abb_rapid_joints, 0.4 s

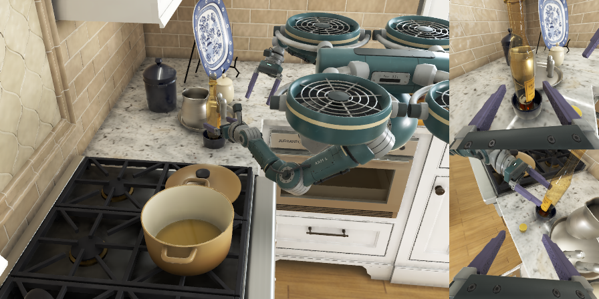R joints 3 71 18 106 -74 87 -44, 326 -289 1063, 32 56 -77, 87 -50 0, 80. L joints 47 3 -60 77 -142 25 3, 463 -169 1021, 54 -80 -27, -83 -56 0, 80. Torso joints 598. Camera 294 1213 1834, 9 -83 -55, -99 -11 0
T_ROB_R: MoveAbsJ [3.5,71.4,17.9,105.9,-74.1,87.0,-43.9], vmax, fine, tool0;
T_ROB_R: g_MoveTo 80.0;
T_ROB_L: MoveAbsJ [47.1,3.0,-60.0,76.5,-141.6,25.2,3.2], vmax, fine, tool0;
T_ROB_L: g_MoveTo 80.0;
Set_torso [597.5];

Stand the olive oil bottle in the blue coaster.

T_ROB_R: MoveAbsJ [3.4,71.3,17.9,105.9,-74.2,86.9,-43.9], vmax, fine, tool0;
T_ROB_L: MoveAbsJ [51.5,14.7,-54.8,104.1,-138.9,56.1,14.2], vmax, fine, tool0;
